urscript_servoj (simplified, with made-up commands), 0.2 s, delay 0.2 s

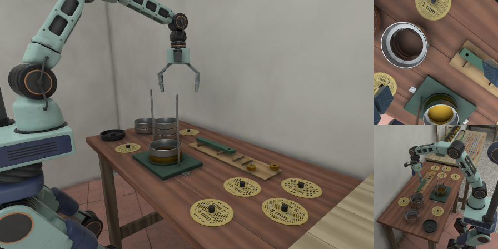R joints -11 29 -21 86 10 68 -61, 558 -35 234, -1 0 -100, 76 -64 0, 138. Torso joints 320. Base. Camera -38 -861 373, 59 76 -27, 79 -61 -2
servoj([-0.1898, 0.4987, -0.3600, 1.4959, 0.1792, 1.1848, -1.0689])
rq_move(0)
set_torso([0.320])
set_base([0.000, 0.000, 0.0000])

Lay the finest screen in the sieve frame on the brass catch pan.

servoj([-0.2127, 0.7297, -0.3081, 1.2751, 0.2214, 1.1646, -0.9794])
set_base([0.000, 0.000, 0.0001])
